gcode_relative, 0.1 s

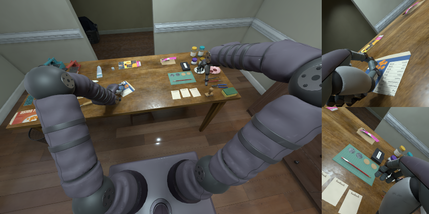R 585 -369 952, 0 0 -100, 100 0 0, 114, tips 15 -24 137, 21 109 141, 4 109 141, -13 110 136, -28 111 118. L 699 201 763, 36 -10 -93, -90 24 -37, 0, tips 34 -89 105, 29 -118 140, 5 -31 68, -9 -29 61, -21 -30 56. Camera 45 -12 1451, 57 -9 -82, -16 -99 0

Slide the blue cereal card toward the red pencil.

T2 G91 G1 X0.1 Y1.0 Z-2.0
